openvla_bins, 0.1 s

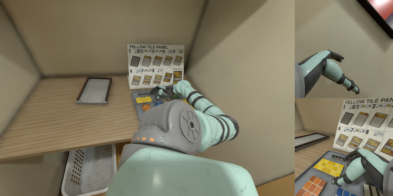R 35 -13 786, -71 62 32, -27 -67 69, 40, tips 13 3 104, 13 75 105, 5 37 63. L -397 479 29, -62 -67 40, 68 -21 71, 81, tips 13 10 103, 18 -89 104, 3 -89 105. Base. Head -78 41. Camera 1401, 10 -74 -67

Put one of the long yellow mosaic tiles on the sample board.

121 130 129 128 127 127 128 128 128 128 128 128 128 128 128 128 128 128 128 128 128 128 255 128 128 128 128 128 128 128 128 128 128 128 128 128 128
